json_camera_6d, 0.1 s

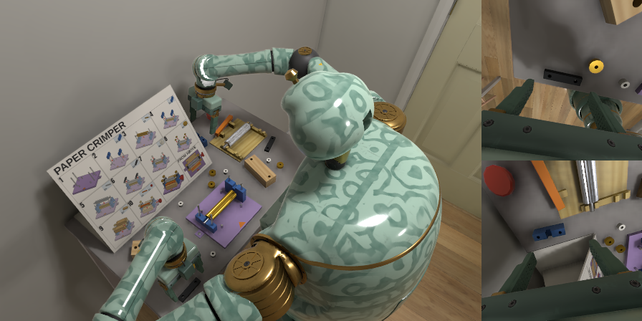R -129 -126 1242, -13 73 67, 73 53 -44, 86. L -140 316 952, 15 72 68, 63 -60 50, 87. Base. Camera 996, 1 -63 -78
{"right": {"position": [-0.129, -0.126, 1.242], "rotation": [0.676, -0.427, 0.601, 0.725, 0.531, -0.438], "gripper": 0.086}, "left": {"position": [-0.140, 0.316, 0.952], "rotation": [-0.765, -0.353, 0.539, 0.627, -0.600, 0.497], "gripper": 0.087}, "base": [0.000, 0.000, 0.000]}

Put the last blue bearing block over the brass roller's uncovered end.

{"right": {"position": [-0.149, -0.116, 1.277], "rotation": [0.679, -0.421, 0.602, 0.720, 0.544, -0.431], "gripper": 0.086}, "left": {"position": [-0.140, 0.316, 0.952], "rotation": [-0.765, -0.353, 0.539, 0.627, -0.601, 0.496], "gripper": 0.087}, "base": [0.000, 0.000, 0.000]}
